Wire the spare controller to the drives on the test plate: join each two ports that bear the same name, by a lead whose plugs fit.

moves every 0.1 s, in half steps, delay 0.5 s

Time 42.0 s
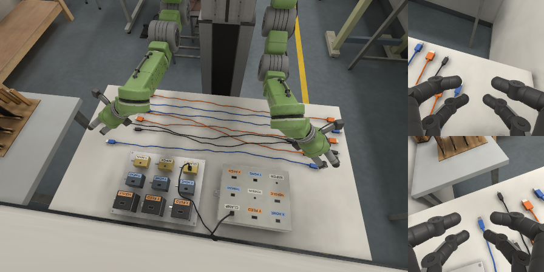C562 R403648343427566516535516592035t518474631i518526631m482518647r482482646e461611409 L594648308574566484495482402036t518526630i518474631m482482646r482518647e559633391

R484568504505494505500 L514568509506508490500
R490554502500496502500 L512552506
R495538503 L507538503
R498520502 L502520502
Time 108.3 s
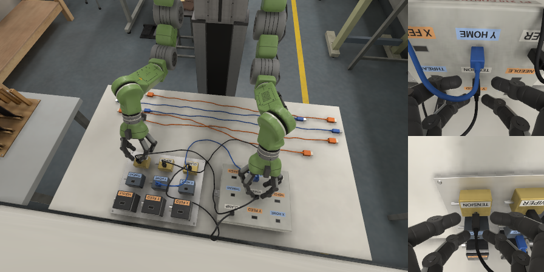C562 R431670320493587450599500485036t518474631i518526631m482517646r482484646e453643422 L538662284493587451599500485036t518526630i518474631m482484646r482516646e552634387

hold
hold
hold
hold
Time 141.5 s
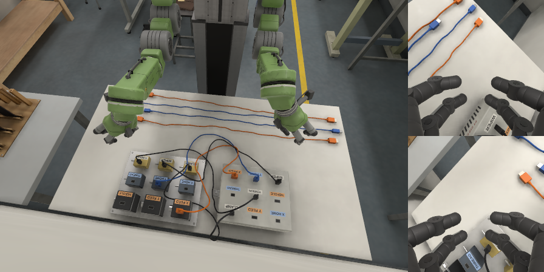C562 R418645333451586515570529565035t518474631i518526631m482521646r482479646e456610398 L573645328552585494541469414036t518526630i518474631m482479647r482521646e553618403

R467532569529480518500 L541538528519524475500
R468538569529480518500 L537542528519524475500
R470550568529480518500e507528566 L533546527517522474500
R472556568524480517500 L528552524517522474500
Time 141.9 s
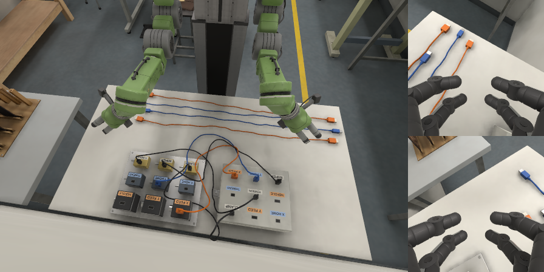C562 R408650347437574523555522581035t518474631i518526631m482521646r482479646e456617409 L585650332566575496521477405036t518526630i518474631m482479647r482521646e554623409

R478560556517488511500 L524556523514516480500
R484558545507494505500 L520560524508510488500
R490546529502498502500 L514550517503504495500
R496534519 L509536512
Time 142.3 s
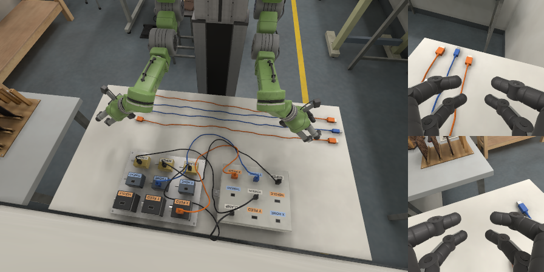C562 R399658364423558526537508593035t518474631i518526631m482521646r482479646e457626426 L596659338580560493498490400036t518526630i518474631m482479647r482521646e556631420

R498522511 L506520509
R497512505 L503510505
R499504504 L501504504
hold
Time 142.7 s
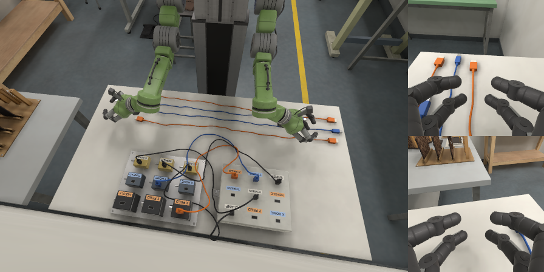C562 R394670375417550525529500596035t518474631i518526631m482521646r482479646e458632435 L601671343586550489487500401036t518526630i518474631m482479647r482521646e557636426

hold
hold
hold
B500509500
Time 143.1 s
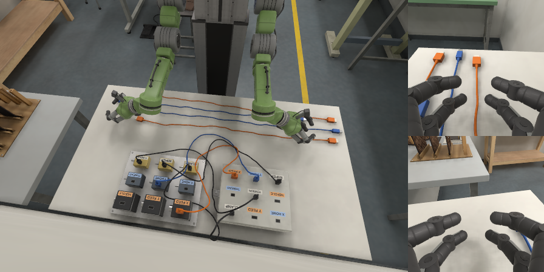C562 R393674376417550525529500596035t518474631i518526631m482521646r482479646e458633436 L602675344586550489487500401036t518526630i518474631m482479647r482521646e557637427

B500523500
B500538500
B500546501
B500548501
B500543501
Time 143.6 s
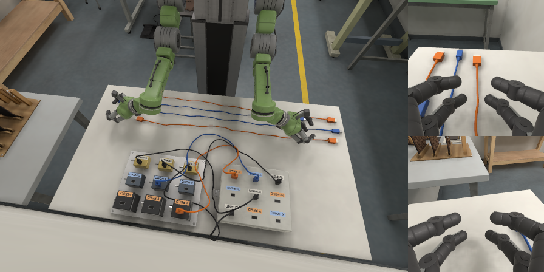C562 R393674377417550525529500596035t518474631i518526631m482521646r482479646e459633436 L602675344586550489487500401036t518526630i518474631m482479647r482521646e558637427

B500531500
B500515500
hold
hold
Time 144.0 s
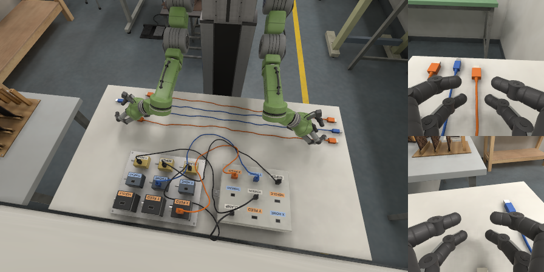C562 R407675375417550525529500596035t518474631i518526631m482521646r482479646e472633434 L615675342586550489487500401036t518526630i518474631m482479647r482521646e571637425

hold
hold
hold
hold
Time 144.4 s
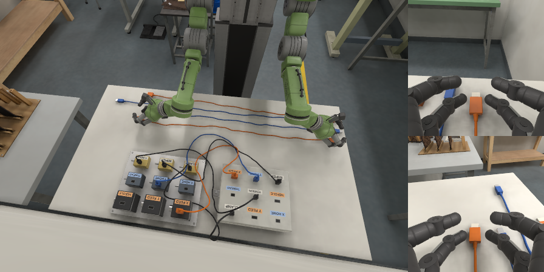C562 R423674372417549525529500596035t518474631i518526631m482521646r482479646e486633432 L631676340585551489487500401036t518526630i518474631m482479647r482521646e585637423

hold
hold
hold
R494520501 L496514501
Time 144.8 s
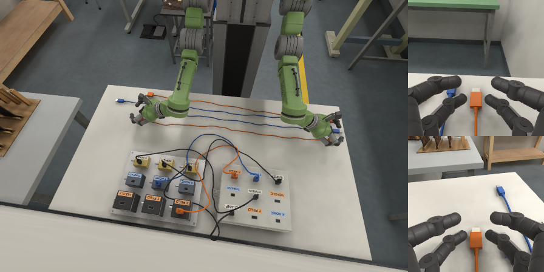C562 R420675372417550525529500596035t518474631i518526631m482521646r482479646e485633432 L628675340586550489487500401036t518526630i518474631m482479647r482521646e584637423

R494536501 L498528498500500498500
R496534501 L500530500
R500522500 L500522500
R500512502 L498512502
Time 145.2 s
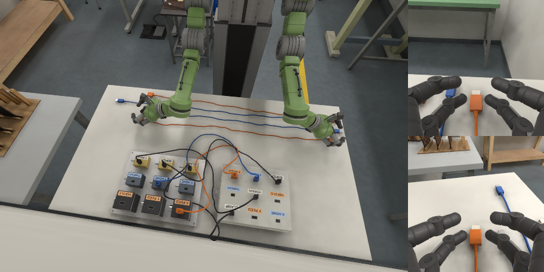C562 R421674372417550525529500596035t518474631i518526631m482521646r482479646e485633432 L629675340586551489487500401036t518526630i518474631m482479647r482521646e584637423

R501506504 L498504502
hold
hold
hold
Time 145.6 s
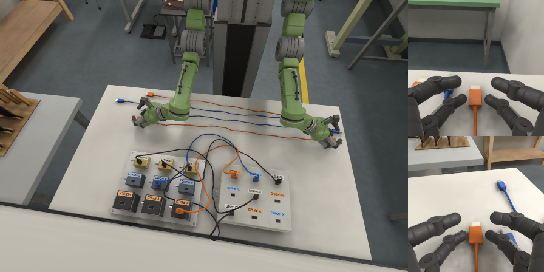C562 R420681372417550525529500596035t518474631i518526631m482521646r482479646e485635431 L629680340586550489488500401036t518526630i518474631m482479647r482521646e584639422

hold
hold
hold
R502500502
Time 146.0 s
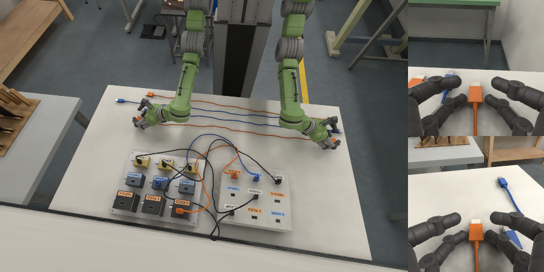C562 R420682372417550525529500596035t518474631i518526631m482521646r482479646e485635431 L628681340586550489487500401036t518526630i518474631m482479647r482521646e584639422

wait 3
Lm500520495r500481497
Rm500500501 Lm500521494r500479494
Rr500501501 Lm500521493r500478493
Lm500524489r500475488
hold
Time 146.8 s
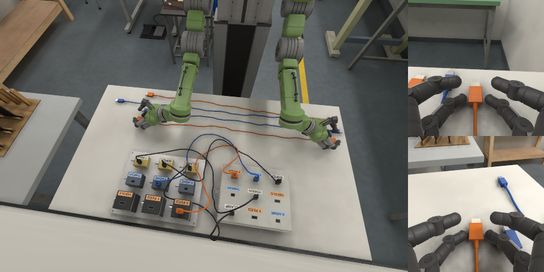C562 R420682372417550525529500596035t518474631i518526631m482521646r482479646e485635431 L628681340586550489487500401036t518526630i518474631m482479647r482521646e584639422

Rm500501500
Rm500501499r500500499 Lr500476489
Rr500499499
Rm500501499r500499498 Lm500525488
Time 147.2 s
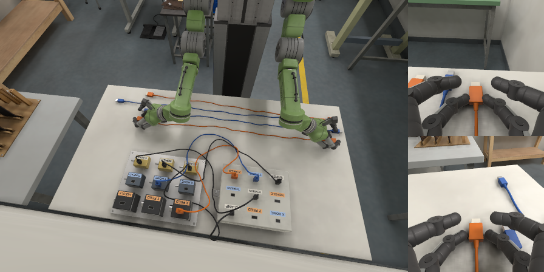C562 R420682372417550525529500596035t518474631i518526631m482521647r482479647e485635431 L628681340586550489487500401036t518526630i518474631m482484647r482517647e584639422

hold
R500498500r500499500
Rm500500501r500500501
Rm500495501r500505501
Rm500480495r500520495
Rm500477493r500521495
Rm500481493r500521493
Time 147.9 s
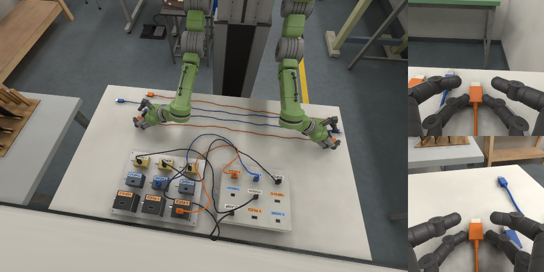C562 R420682372417550525529500596035t518474631i518526631m482522646r482479645e485635431 L628681340586550489487500401036t518526630i518474631m482484646r482516647e584639422

Rr500523490
hold
Rm500481492
hold
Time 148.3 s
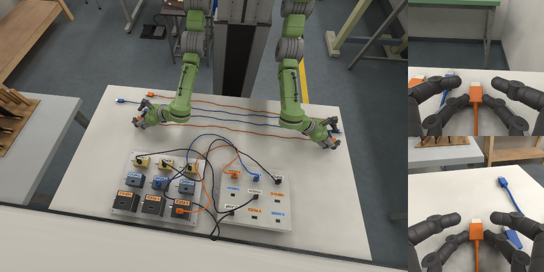C562 R420682372417550525529500596036t518474631i518526631m482516646r482483646e485635431 L628681340586550489487500401036t518526630i518474631m482484646r482516647e584639422

hold
hold
R502480498498502498500 L498480498498498502500
R504460491495504497500 L494460493495494507500
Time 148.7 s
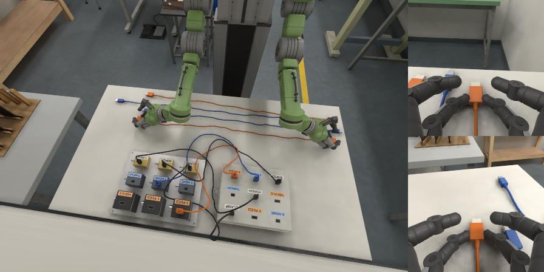C562 R420682372417550525529500596035t518474631i518526631m482517647r482485646e485635431 L628681340586550489487500401036t518526630i518474631m482484646r482516647e584639422

R504442483488510492500 L491444488491488512500
R505434476481514488500 L488436484486484518500
R505430466476518485500 L487432478485482522500
R505430460474520483500 L484432475483480522500
R504432456474520483500 L483434471481478523500
R503434452474520483500 L481436470481478525500
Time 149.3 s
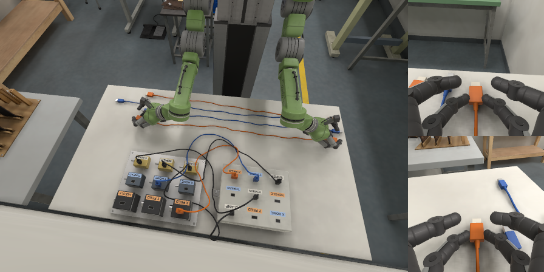C562 R421677371419552525531502595035t518474631i518526631m482517647r482485646e484633429 L628676339585552490490497400036t518526630i518474631m482484646r482516647e584637420

R505438450476520483500 L480436468483478524500
R507440449476520483500 L480438466483480524500
R508444447474520483500 L477442462481480525500
R507446443474520483500 L475444463481478525500
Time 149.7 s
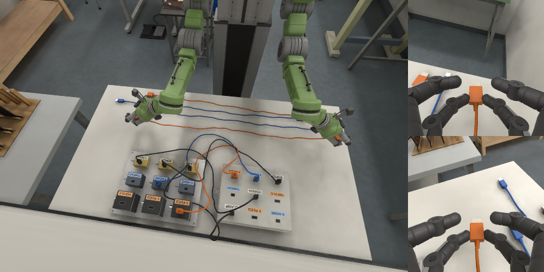C562 R422662363429565525544514589035t518474631i518526631m482517647r482485646e482625421 L624662334576564494506484401036t518526630i518474631m482484646r482516647e584631412

R507448443474520483500 L473446461481478525500
R509450441474520483500 L470448460481480525500
R511454440474520485500 L468452460481480525500
R512456438472520484500 L466454459481478525500
